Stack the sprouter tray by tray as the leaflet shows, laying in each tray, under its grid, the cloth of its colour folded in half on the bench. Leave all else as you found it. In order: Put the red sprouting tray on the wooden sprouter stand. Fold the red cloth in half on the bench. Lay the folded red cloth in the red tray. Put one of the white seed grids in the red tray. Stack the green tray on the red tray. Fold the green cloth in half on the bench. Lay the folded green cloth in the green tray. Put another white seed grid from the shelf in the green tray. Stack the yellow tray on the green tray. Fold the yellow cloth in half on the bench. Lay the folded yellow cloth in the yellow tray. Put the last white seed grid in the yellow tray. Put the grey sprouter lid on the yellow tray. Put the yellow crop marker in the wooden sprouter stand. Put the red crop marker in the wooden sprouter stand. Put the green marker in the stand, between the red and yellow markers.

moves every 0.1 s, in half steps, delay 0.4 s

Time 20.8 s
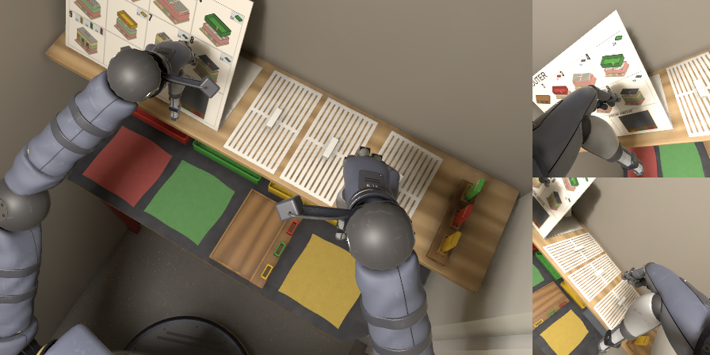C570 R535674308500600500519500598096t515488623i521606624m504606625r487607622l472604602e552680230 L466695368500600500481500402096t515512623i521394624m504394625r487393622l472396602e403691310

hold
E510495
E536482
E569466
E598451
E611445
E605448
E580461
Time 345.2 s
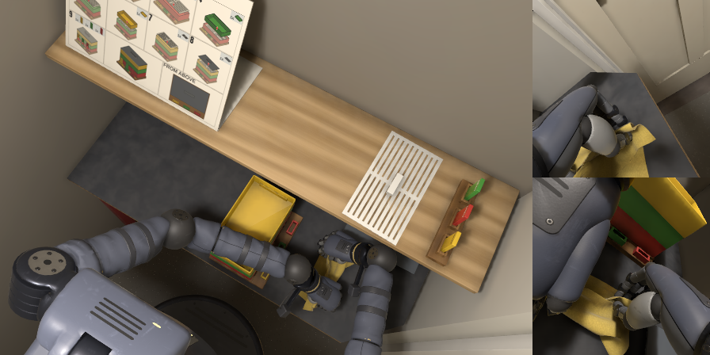C570 R555844319500600500415500553003t516543621i521561624m504562624r487560622l472562610e555785235 L547844285499600500411500546000t515469624i521456624m504456624r488453622l472451609e453777321

R498486501 L495490503
R500488500t500501500i500499500m500499500 L497492502
hold
L498498501
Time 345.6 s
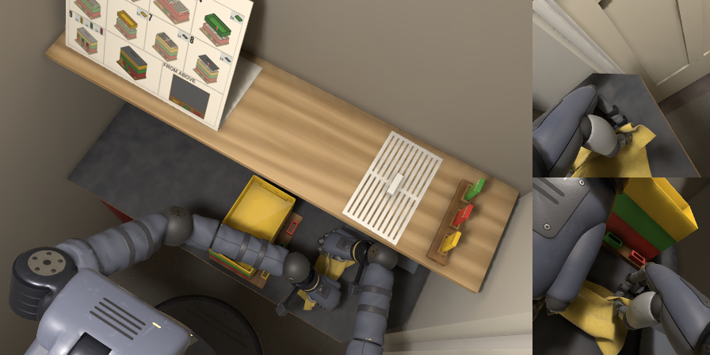C570 R555840319500600499415500553002t516544621i521560624m504561624r487560622l472562610e556784235 L546841286500600500411500546000t515469624i521456624m504456624r488453622l472451609e452776323

Rr500499500l500499500
Ri500499500m500499500 L500500500
Rt500501500
R498492501 L499494498
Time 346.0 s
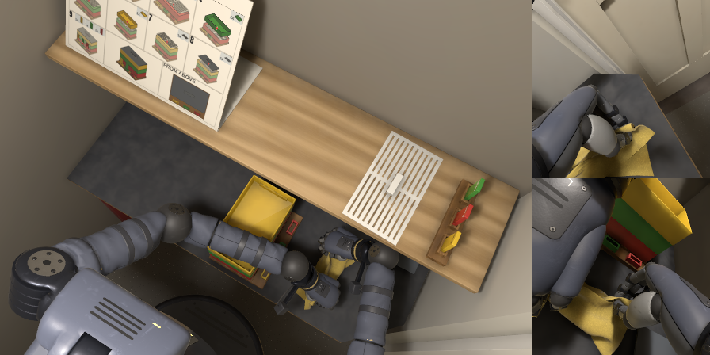C570 R555838319500600500415500553001t516544621i521559624m504560624r487559622l472561610e557784234 L545840287500600500411500546000t515469624i521456624m504456624r488453622l472451609e451776324

R498482501501500502500 L497486499
R498470501502500503500t500502500i500499500m500499500r500499500l501499500 L495476503
R497464502503500505500 L491470505
R496460505506500506500i500498499 L490468506
R494460506506500506500t500502499i500497499m500499500r500499500l500499500 L488468507
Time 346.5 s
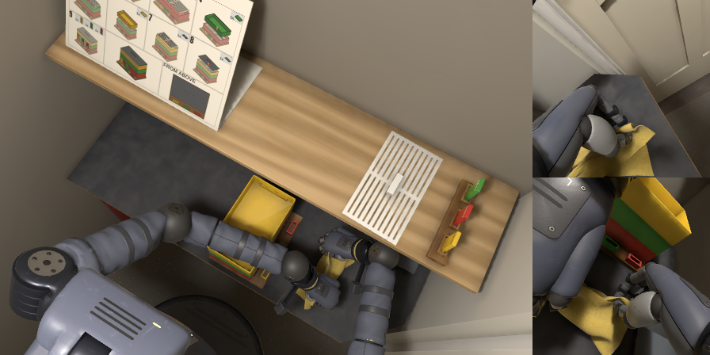C570 R555837319500600500415500553000t516544621i521559624m504559624r488558622l472560610e557784234 L545839286500600500411500546000t515469624i521456624m504456624r488453622l472451609e451776324

R493460504503500505500 L486468508
R491460505503500505500 L485466506
R491462505504500507500m500499500 L483468510
R488462507504498507500 L481468511
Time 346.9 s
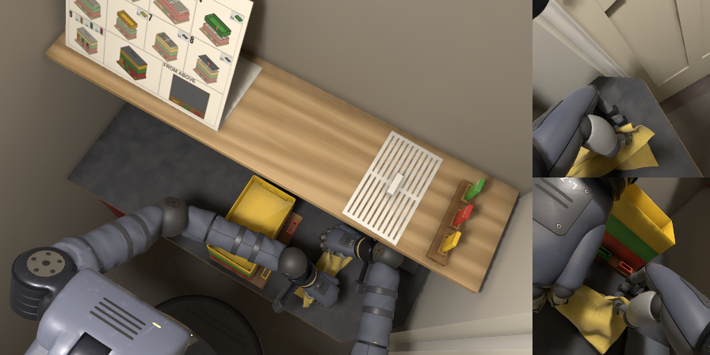C570 R554829320496600503415495553000t516545622i521559624m504559624r488557622l473559610e558782233 L543832288500600500411500546000t515469624i521456624m504456624r488453622l472451609e450774328

R487464510504500507500 L479468512
R485466511504500507500 L478468513
R483472510504500507500 L474472515500500500500e478486526
R481476511504500507500 L472476516e477486527
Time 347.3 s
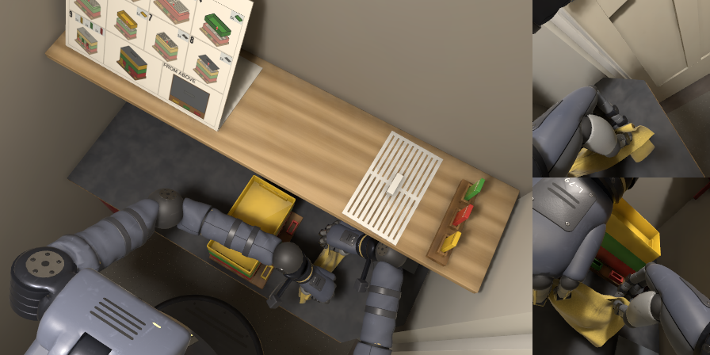C570 R552821321491599505416490553000t516544622i521559624m504558624r488556622l472558610e559781233 L540825289500600500411500546000t515469624i521456624m504456624r488453622l472451609e447773332

R476482514 L469484518502500503500
R472488516 L466488517503500505500
R471494517 L466490517504500507500
R470496515 L467492519502500508500
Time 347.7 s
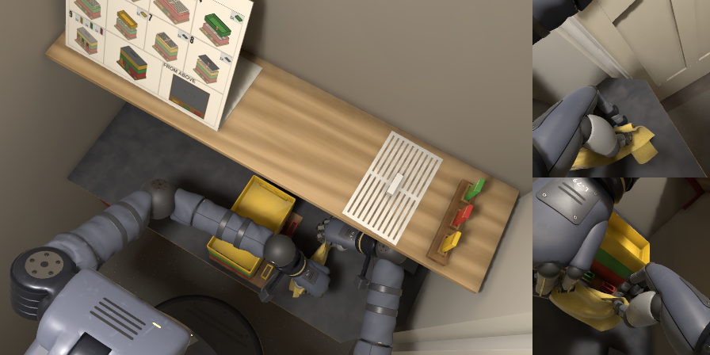C570 R549814323487599508416485552000t516544621i521558624m504558624r488556622l472558610e560781234 L536820292500600500411500546000t515469624i521456624m504456624r488453622l472451609e443770337

R473496513 L474496515501500506500
R481498511 L481498511502500503500
hold
R498500501
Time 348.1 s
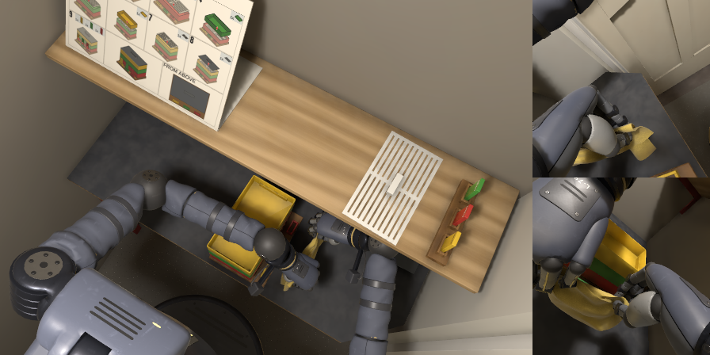C570 R543811327485599509416483552000t516544621i521558624m504558624r488556622l472558610e558782237 L528816296496600502411496546000t515469624i521456624m504456624r488453622l472451609e438768342

L500500500
hold
hold
hold
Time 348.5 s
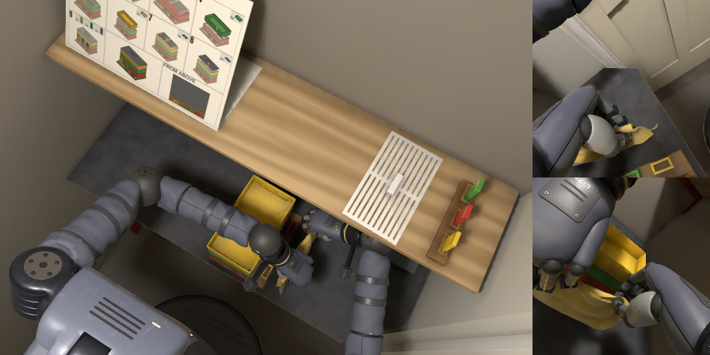C570 R539811329485599509416483552000t516544621i521558624m504558624r488556622l472558610e557783239 L524816298494600503412493546000t515469624i521455624m504456624r488453622l472451609e435767344

hold
hold
hold
hold
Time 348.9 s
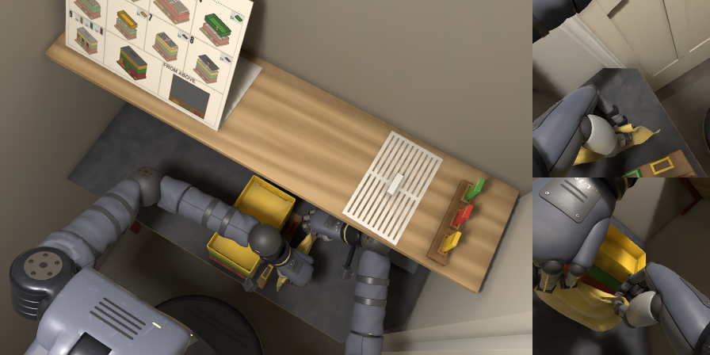C570 R539811329485599509416483552000t516544621i521558624m504558624r488556622l472558610e557783239 L524816298494600503412493546000t515469624i521455624m504456624r488453622l472451609e435767344

hold
hold
hold
hold
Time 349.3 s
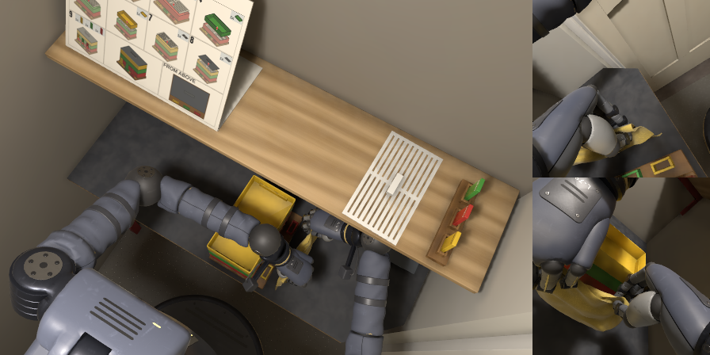C570 R539811329485599509416483552000t516544621i521558624m504558624r488556622l472558610e557783239 L524816298494600503412493546000t515469624i521455624m504456624r488453622l472451609e435767344

hold
hold
hold
hold
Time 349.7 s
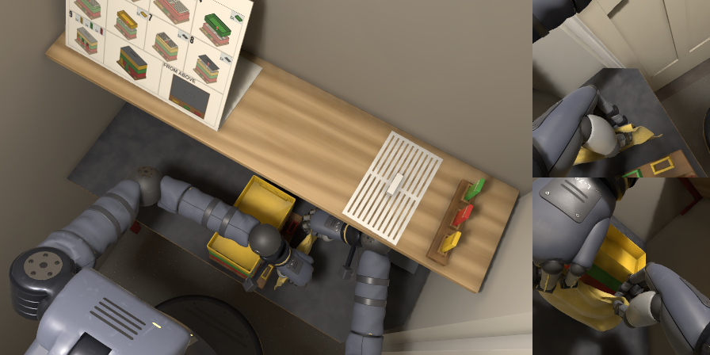C570 R539811329485599509416483552000t516544621i521558624m504558624r488556622l472558610e557783239 L524816298494600503412493546000t515469624i521455624m504456624r488453622l472451609e435767344

hold
hold
hold
hold
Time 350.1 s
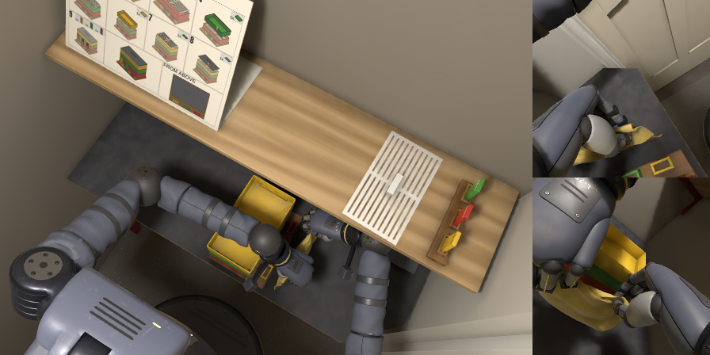C570 R539811329485599509416483552000t516544621i521558624m504558624r488556622l472558610e557783239 L524816298494600503412493546000t515469624i521455624m504456624r488453622l472451609e435767344

R500506500 L500508500
R500516500499500498500 L502516499
R502526499498500497500 L505524497
R505530497497500495500 L507530496500502500500
R511530491497500495500 L512532493
R516526488497500495500 L517528490498500497500
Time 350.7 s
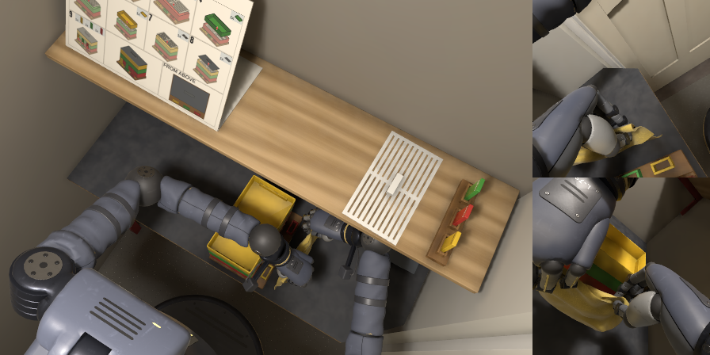C570 R539812329485599509416483552000t516544621i521558624m504558624r488556622l472558610e557783239 L524817298494600503412493546000t515469624i521455624m504456624r488453622l472451609e435768344

R522522487497500495500 L521522488
R524520486497500495500 L521518488498500497500
R526520485497500495500 L522516487
R526518485497502495500 L522516487498500497500
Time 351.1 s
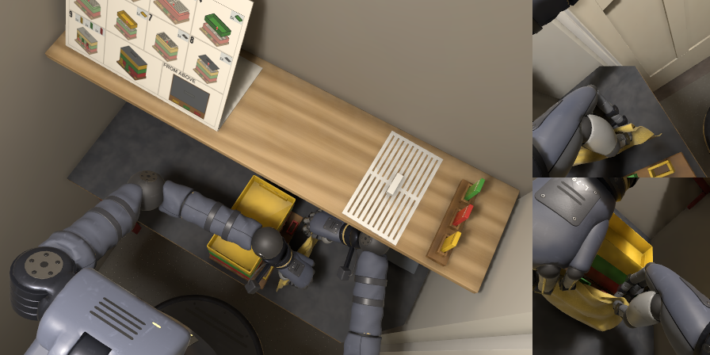C570 R541818328488599507416486552000t516544621i521558624m504558624r488556622l472558610e556783238 L526823298494600503412493547000t515469624i521455624m504456624r488453622l472451609e436770341

R524518486 L522516487
R524518486498502497500 L521516488501500497500
R526518485498502497500 L521516488501500497500
R526516485498502497500 L522514487498500497500
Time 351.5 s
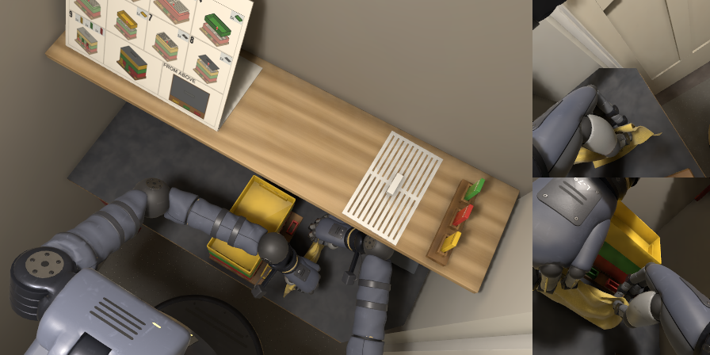C570 R546822325492600505415491552000t516544621i521558624m504558624r488556622l472558610e557783236 L531827295496600502412496547000t515469624i521455624m504456624r488453622l472451609e439772338

R526514485498502497500 L522514487
R526514485498502497500 L521512488499500498500
R521512485 L516510488
R515508489499502498500 L511506491499500498500
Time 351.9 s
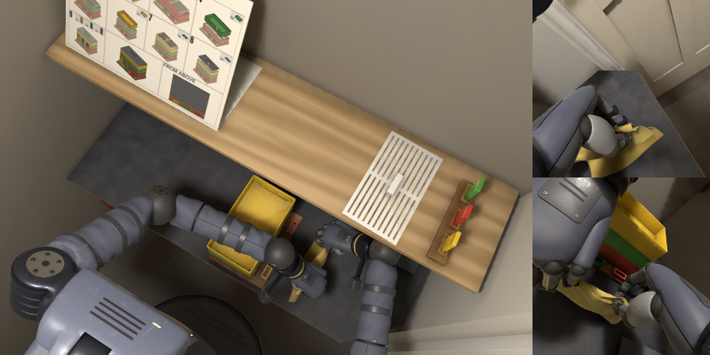C570 R552826322495600503416494554000t516544621i521558624m504558624r488556622l472558610e558782234 L536830292498600501412498547000t515469624i521455624m504456624r488453622l472451609e443774334

R509504495 L505502497
hold
L500500500
hold
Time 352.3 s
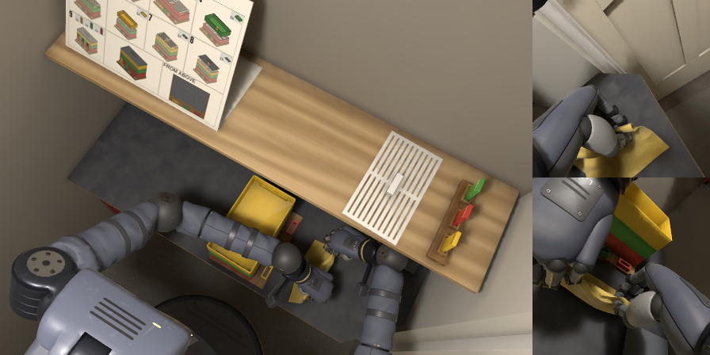C570 R557829318497600502417496555000t516544621i521558624m504558624r488556622l472558610e559782232 L540833289499600500412499547000t515469624i521455624m504456624r488453622l472451609e446775330

hold
R503502498 L503502498
R509506495 L507506496
R514510492 L510510494
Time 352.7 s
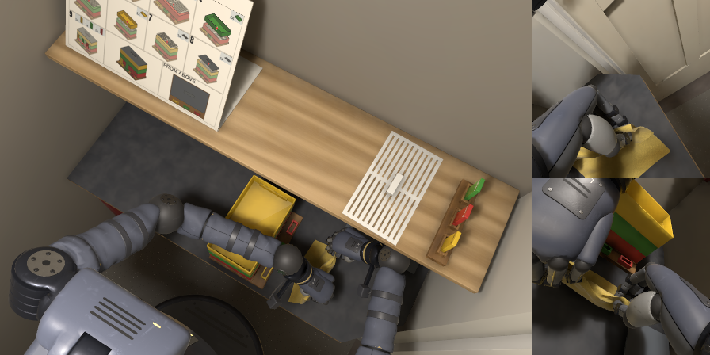C570 R558830318497600502417497556000t516544621i521558624m504558624r488556622l472558610e560782231 L541834289500600500412500547000t515469624i521455624m504456624r488453622l472451609e447775329

R519512489499502498500 L512512493
R521514488498502497500 L512514493502498499500
R521514488 L511514491
R521514488499500498500 L511514491
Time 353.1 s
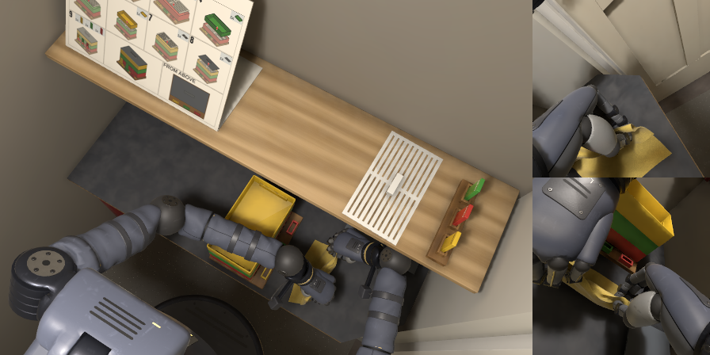C570 R559831317497600502417497556000t516544621i521558624m504558624r488556622l472558610e560781231 L542834288500600500412500547000t515469624i521455624m504456624r488453622l472451609e447775329

R521514488499502498500 L512512493
R521516488 L512510493
R521516488499502498500 L510512494
R519514489 L510512494
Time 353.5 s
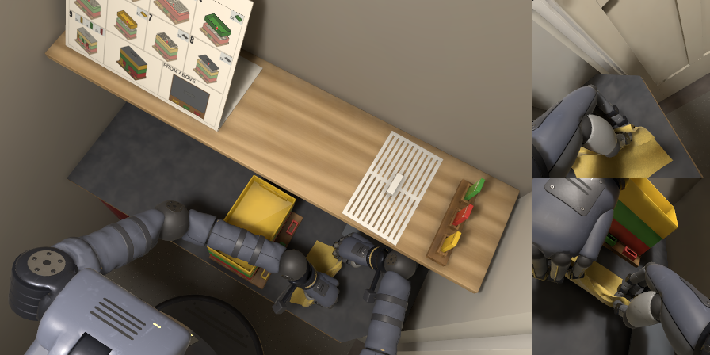C570 R564834314499600501417498556000t516544621i521558624m504558624r488556622l472558610e560781230 L545838287500600500411500546000t515469624i521455624m504456624r488453622l472451609e450776326

R519514489 L510510494
R516512491500502500500 L509508495
R510508494 L507506496
R505504497
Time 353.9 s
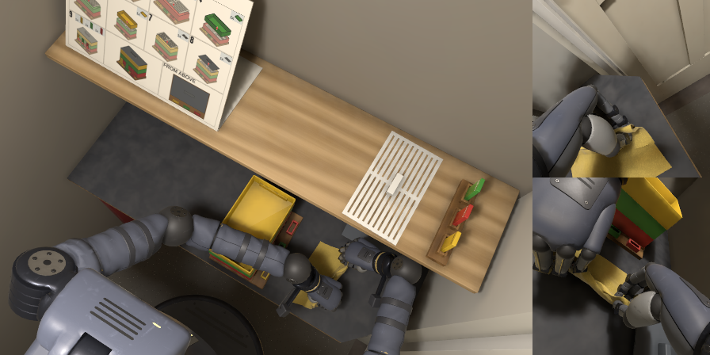C570 R568837312500600500418500558000t516544621i521558624m504558624r488556622l472558610e561781229 L547840285500600500411500546000t515469624i521455624m504456624r488453622l472451609e452776322

hold
hold
hold
hold
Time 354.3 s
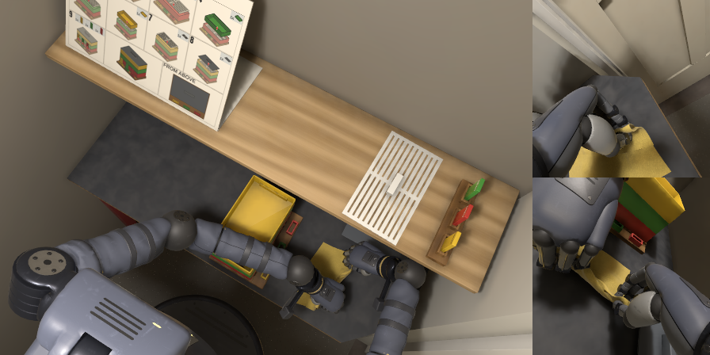C570 R571839310500600500419500558000t516544621i521558624m504558624r488556622l472558610e561781229 L549842284500600501411500546000t515469624i521455624m504456624r488453622l472451609e454776320

R499504498 L499502498
R501510497499500498500 L499504498499500498500
R502516499496500498500 L500506500
R502518499 L500508500499500498500
R502516499499500498500 L500506500497500499500
R502512499499500498500 L500506500
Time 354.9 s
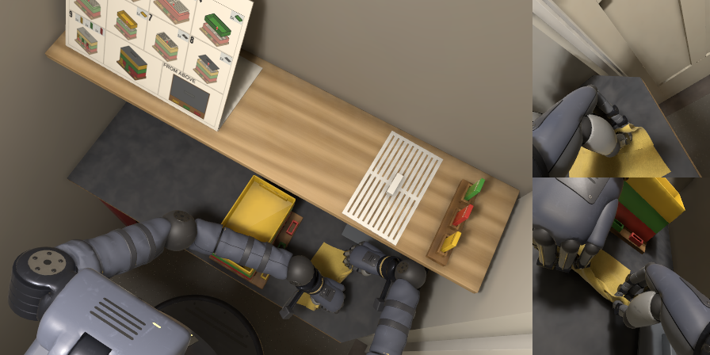C570 R572840310500600500419500558000t516544621i521558624m504558624r488556622l472558610e561781229 L549842284500600501411500546000t515469624i521455624m504456624r488453622l472451609e454777320

R500506500499500498500
hold
hold
hold
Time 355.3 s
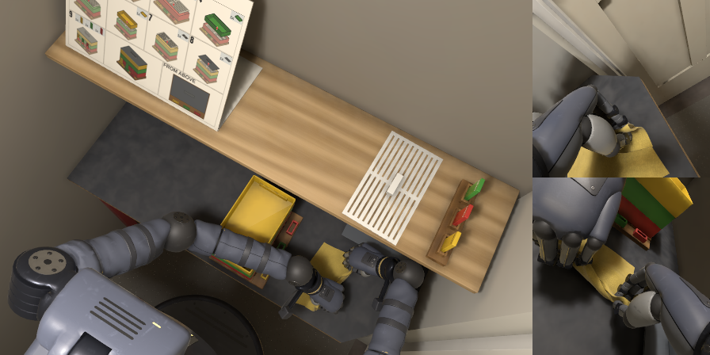C570 R572843310501600499419502558000t516544621i521558624m504558624r488556622l472558610e560781230 L549843284501600499411501546000t515469624i521455624m504456624r488453622l472451609e454777319

hold
L498502501
R500502500 L498504501
L500506500
R500502500
R500502500
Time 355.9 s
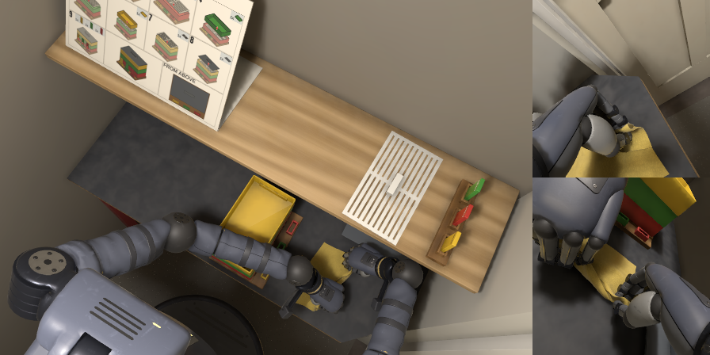C570 R572844310502600498419503558000t516544621i521558624m504558624r488556622l472558610e560781230 L549844284501600499411502546000t514469624i521455624m504456624r488453622l472451609e454777319

R500502500 L497502499
L498504501
hold
hold
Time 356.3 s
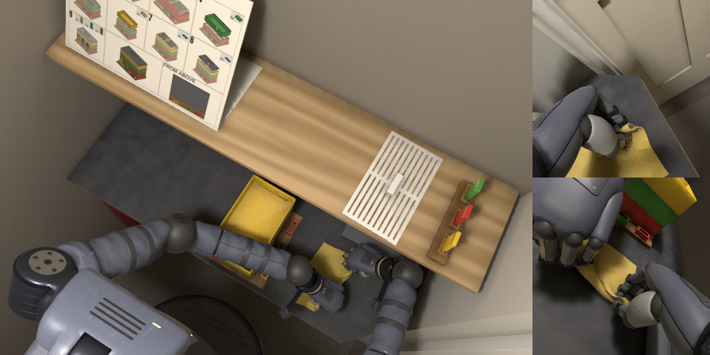C570 R572844310502600498419503558000t516544621i521558624m504558624r488556622l472558610e560781230 L549845284501600499411502546000t514469624i521455624m504455624r488453622l472451609e454778318

R500502500i500498500 Lm501501499
R498502501t499493502i500505501m500506501r500507501l499507501 Lt501497499i501494501m500492501r499492501l498492502
Rt499477504i500517502m500516502r500520501l499516502 Lt501510500i501477504m500476502r499480502l497481502
R497500502t499466503i500525501m500521501r500525500l499522501 L497502499t501518501i500467502m500466501r499472500l500469500
R497500502t499470501i500525500m500524500r500518499l501519499 Lt500521501i500468500r500471500
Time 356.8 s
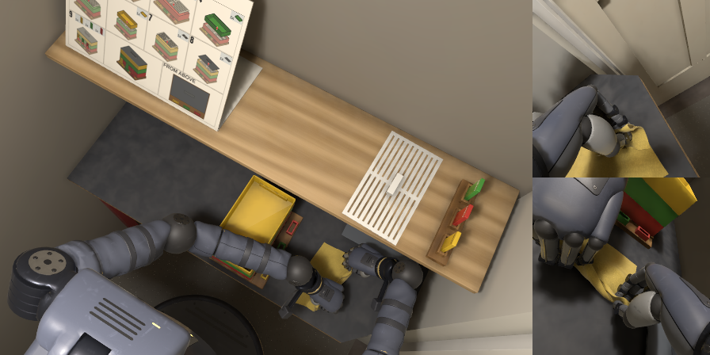C570 R572845310502600498419503558000t516544621i521558624m504558624r488556622l472558610e560781230 L549845284501600499411502546000t514469624i521455624m504455625r488453622l472451609e454778318

R497502502i500520499m500521499r500511499l501515498 Lt500517501i500475498m500483499r501483498
R497502502i500513498m499516499r500507499 Lt500508500i500484497l501493499
R497502502i500508499m499511499 Lt500506500i500495500m500498500
R497502502i500503500 L498502504i500499500
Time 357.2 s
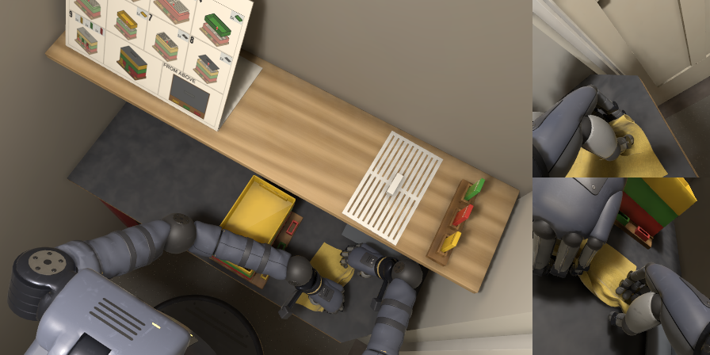C570 R572844310502600498419503558030t515526625i521571626m504570625r487573623l471573612e560781230 L549845284501600499411502546021t515475624i521443627m504435626r486435623l470433611e454778318

R497500502i500496501m500504500 Li500502501
R497500502i500493501m500501501 L497502502t501504500i500502500
R497502502m500499502 L497504502
Ri500496500m500497501 Lt501503500
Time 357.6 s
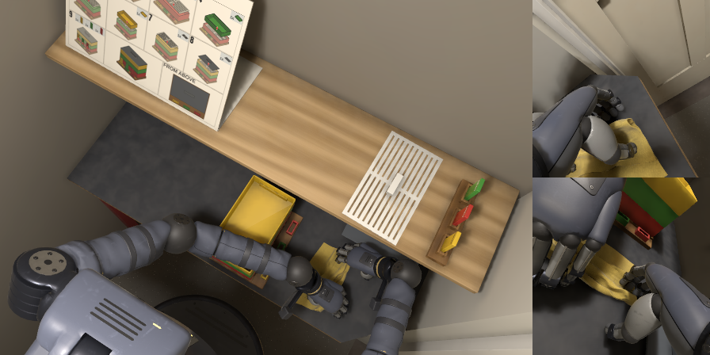C570 R571845310502600498419502558069t515508624i521592624m504591624r487586621l472588610e560782230 L549845284501600499411501546056t515488624i521416625m504418625r487418622l472417610e454778318

R498504501i500497500m500497501 Lt501502500
R498504501m501496501
R498504501i500500501m501496501
R498504501m501496501
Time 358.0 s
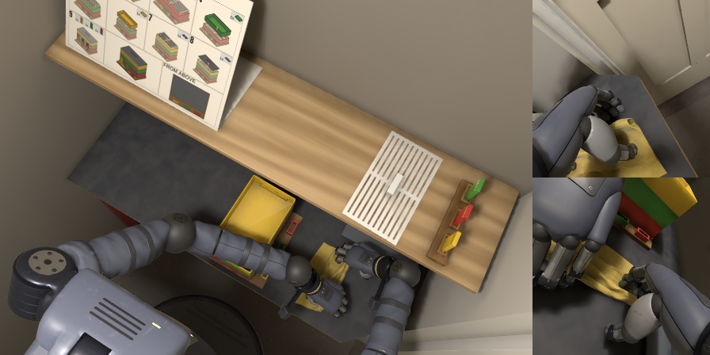C570 R570845311502600498419502558066t515508624i521587625m504591625r487586621l472588610e559782230 L549845284501600499411501546056t515489624i521419625m504419626r487418622l472416610e454778319

R498504501i500501500m500496501 L497502502t501502500
R498504501
Rm500497500
Rm500497500
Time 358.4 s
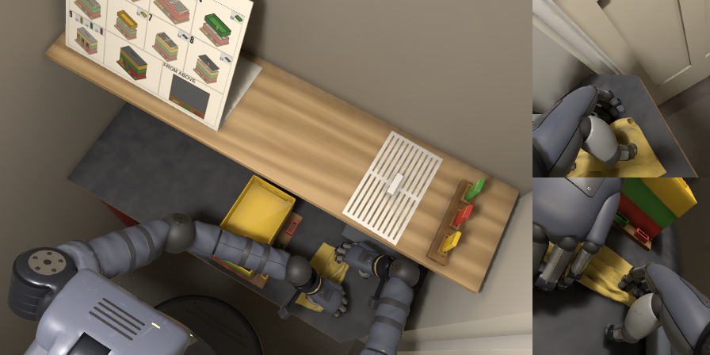C570 R570844311502600499419502558064t515508624i521585626m504588625r487586621l472588610e559782231 L548845284501600499411501546055t515488624i521419625m504419626r487418622l472416610e454778319

hold
hold
R500504500t500493500i500508500m500506500r500507500l500507498 Lt501502501
R498504501m500508500 L498504501
R497504502m500509500r500506500 Lt501501501
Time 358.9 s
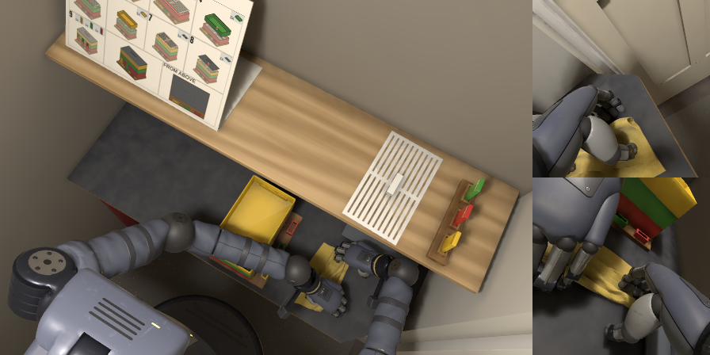C570 R569844311502600499419502558063t515508624i521586625m504586625r487586621l472588610e559782231 L548845284501600499411501546055t515488624i521419625m504419626r487418622l472416610e453778319

R493504504m500510501 L497504502
R493504504i500502500 L495504503
R493504504m500508501 Lt501502500
R493504504i501500500m500508500 L497504502
R493504504i500499500 L497502502
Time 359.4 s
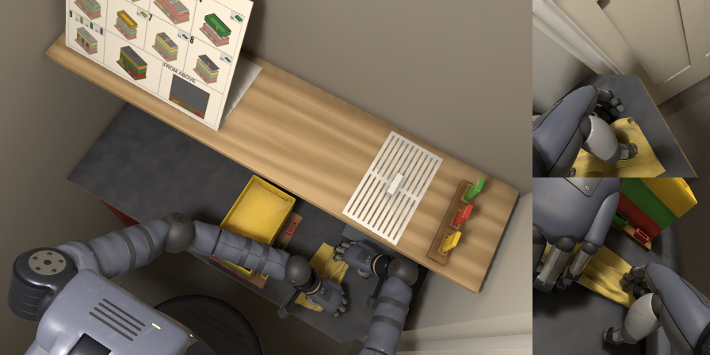C570 R569845312502600499419502559075t514501624i521593625m504590625r487593621l472594607e559782231 L548845284501600499411501546055t515488625i521419625m504419626r487418622l472416610e453778319

R493504504 L495502503
R491504505 Lt501504500
R490502503 L496504500
R490502503 L496504500
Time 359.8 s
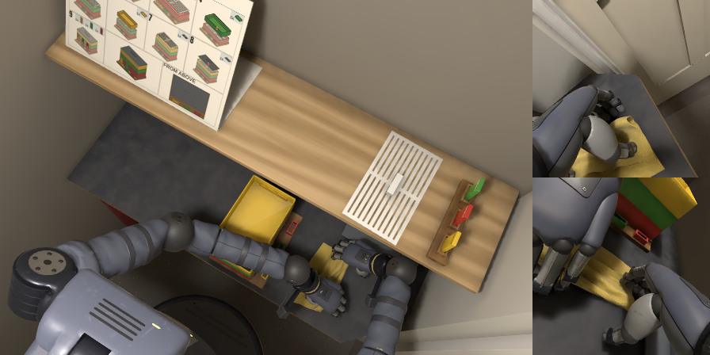C570 R568844312502600499419502559078t514501624i521594625m504594625r487593621l472595607e559782231 L548845285501600499411501546053t515486625i521419625m504419626r487418622l472416610e453778319

R493504504
R493504504m500503500 L495504503
Lt501504499
R495504503
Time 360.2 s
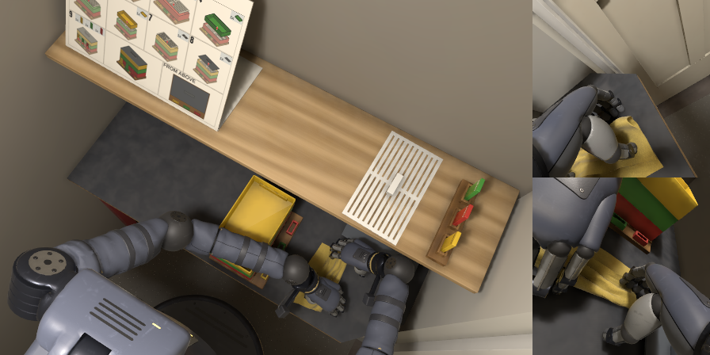C570 R567844313502600499419502559079t514501624i521593625m504595625r487593621l472595607e558783231 L547845285501600499411501546054t515487625i521419625m504419626r487418622l472416610e452778320

hold
Rm500504501 L498502501t501503500
hold
Rt501493500i500508500m500512500r500507500l500506497 L498502501t501502501
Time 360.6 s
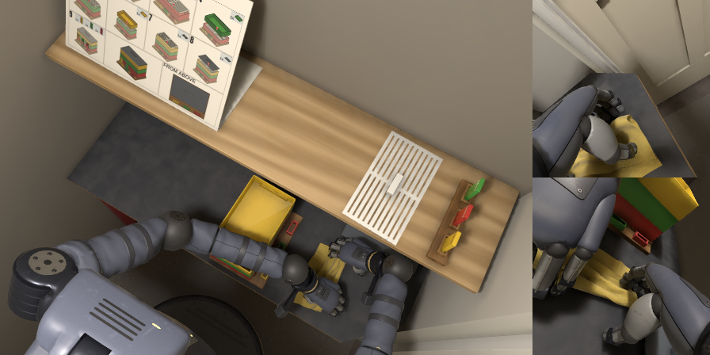C570 R566844313502600499419502559078t514501624i521593625m504594625r487593621l472595607e558783232 L546845285501600499411501546055t515488624i521419625m504419626r487418622l472416610e452778320

R495504503i500507500m500513500
R492504502m500515500 L497504502t501501501
R490504503t500498500m500512499l500501500
R490504503
R491504505 L497504502
R491502505m500504499 L495504503
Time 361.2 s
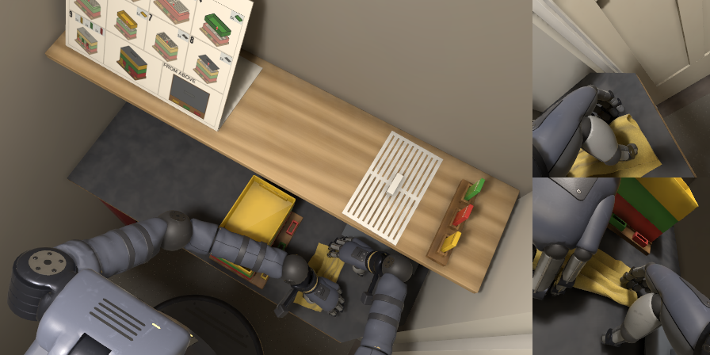C570 R566844314502600499419502559088t515495624i521599626m504597625r487599622l472599605e558783232 L546845285501600499411501546056t515489624i521419625m504419626r487418622l472416610e451779320

R490502503m499503500
R490504503m499501500 L495504503
R493504504m499500500
R491504505m499500500 L496504500t500504500
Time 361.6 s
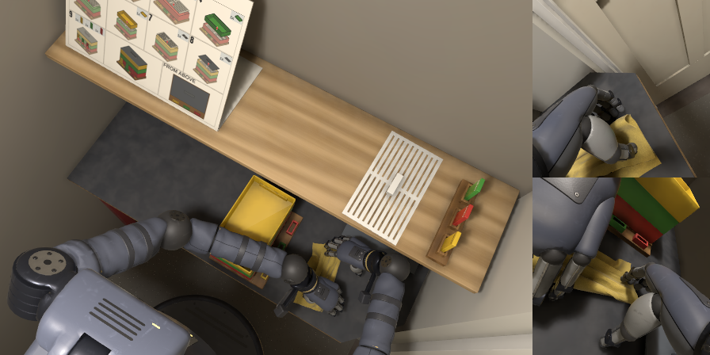C570 R564844314502600499419502559094t515493624i521600625m504605625r487600621l472600605e558783232 L546845285501600499411501546054t515487624i521419625m504419626r487418622l472416610e451779321

R491504505m500501500 L496504500
R490504503m500501500 L497502502
R490504503 L495504503t501504500
R490504503 Lt501504500
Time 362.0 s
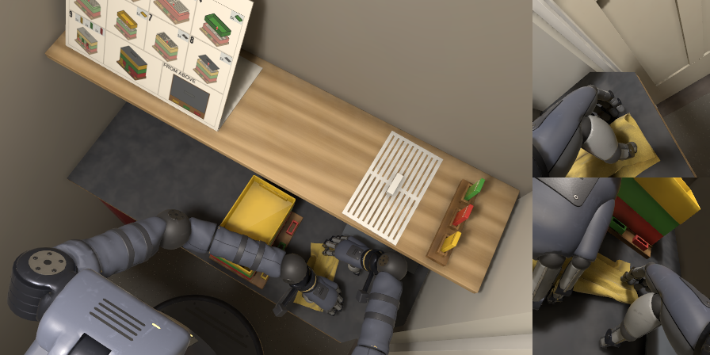C570 R563844315502600499419502558094t515493624i521600625m504603625r487600621l472600605e557784232 L545845285501600499411501546053t515487625i521419625m504419626r487418622l472416610e451779321

R490504503
R492504502m501504500 L497504502
hold
hold
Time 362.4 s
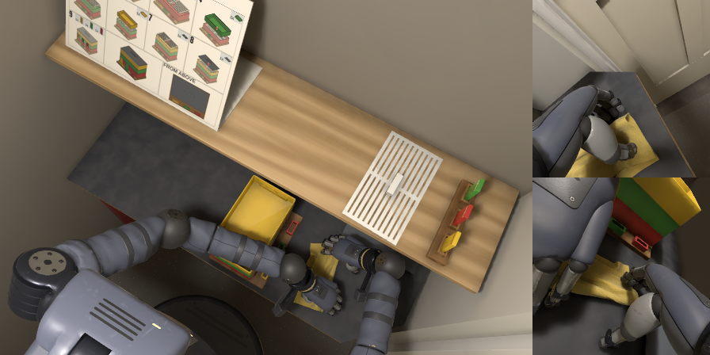C570 R562844315502600499419502559091t515493624i521600626m503599625r487600621l472600605e557784232 L545845286501600499411501546054t515487624i521419625m504419626r487418622l472416610e450779322

hold
R497500499t500509500i500492500m500492501r500491500l500495502 L498500501t501498500i500502500m500501500r500506500l500506500
R497494499t500512500i500489500m500488500r500488500l501492504 L498496501t501493500i500504500m500502500
R498486501499498498500t500511500i500489500m500488500r500488500 L499488503t501497500i500501500m500501500
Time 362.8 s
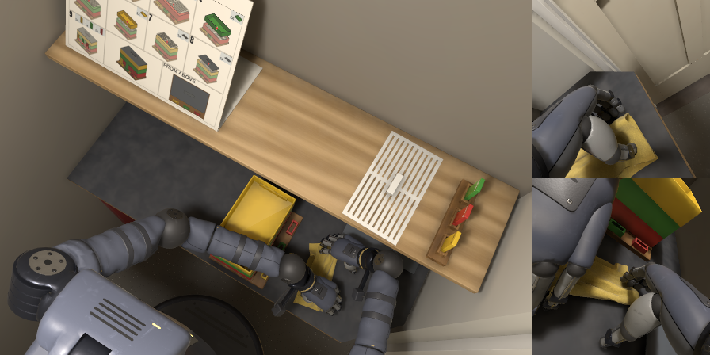C570 R561844316502600499419502559091t515493624i521600626m504599625r487600621l472600605e556784232 L545845286501600499411501546055t515488624i521419625m504419626r487418622l472416610e450779322

R500480500500496500500t500510500i500490500m500489500r500495500l500492503 L501482502501500497500t500501500r500497500l500496500
R500478500501492502500t500504500i500498500m500499500r500495500l500493501 L503478498502498499500t500503500
R497478499501488502500i500499500m500497500 L506480499500496500500
R495480499501486502500t500501500i500500499r500493500l500494500 L510480501500494500500r500498500
R492482498501484502500t500505500i500497500m500497500r500498500l500499500 L509482504501492502500
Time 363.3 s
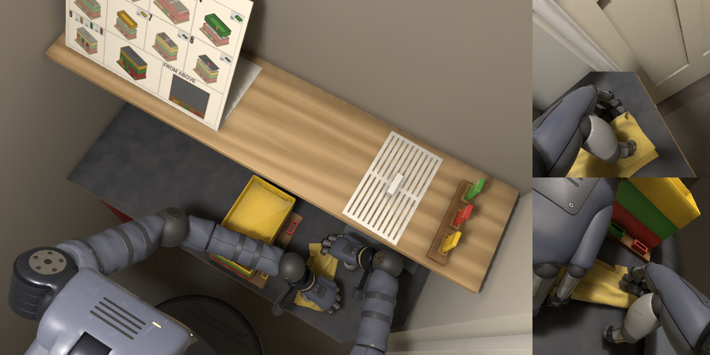C570 R560843316502600498418503558068t515505625i521588626m504588625r487588621l473592608e557784232 L544843286501600499411501546049t515484624i521421625m504420626r487424622l472422610e449779322

R490486499501486502500t500499500i500501500m500499500 L509486504501492502500
R492490498498490501500t500505500i500498500m500498500l500502500 L506492503
R495496499t500499500i501500500m501500500 L504496502500498500500
R497500499500498500500t500505500i500497500m500499500
